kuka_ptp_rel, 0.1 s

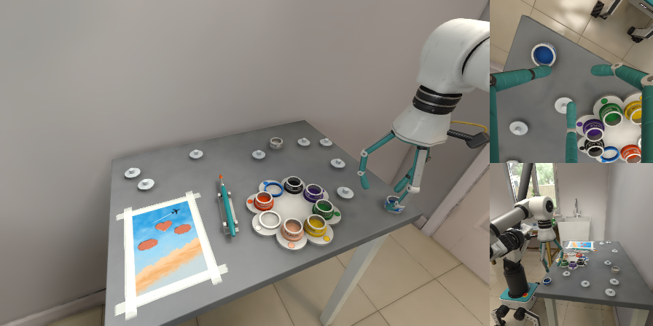R joints 145 70 -79 138 127 -107 -14, 463 -259 69, 0 1 -100, 3 100 1, 63, tips 0 -38 199, 33 19 200, -33 19 200. Torso joints 74. Base. Camera 244 174 441, 72 -31 -62, -39 -92 1

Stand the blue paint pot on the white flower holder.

PTP_REL {A1 -1.09, A2 1.87, A3 -0.04, A4 0.52, A5 -1.36, A6 -0.06, A7 -2.06}
GRIP(63.7)
